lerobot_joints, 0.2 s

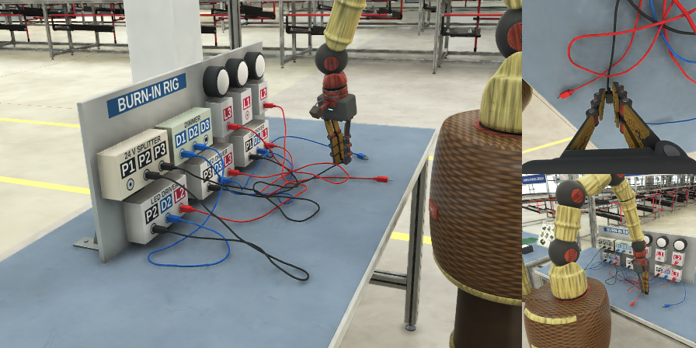R joints 37 16 43 102 -31 24 127, 356 -319 55, -14 -16 -98, 71 -70 1, 14. Torso joints 275. Camera 572 1162 558, 1 -94 -35, -100 1 -4
{"j1.pos": 37.3, "j2.pos": 15.7, "j3.pos": 42.9, "j4.pos": 101.5, "j5.pos": -31.1, "j6.pos": 23.6, "j7.pos": 126.5, "grip.pos": 10, "t1.pos": 275.3}

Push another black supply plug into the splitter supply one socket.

{"j1.pos": 36.0, "j2.pos": 10.1, "j3.pos": 47.3, "j4.pos": 107.3, "j5.pos": -38.1, "j6.pos": 20.2, "j7.pos": 133.2, "grip.pos": 0, "t1.pos": 278.1}
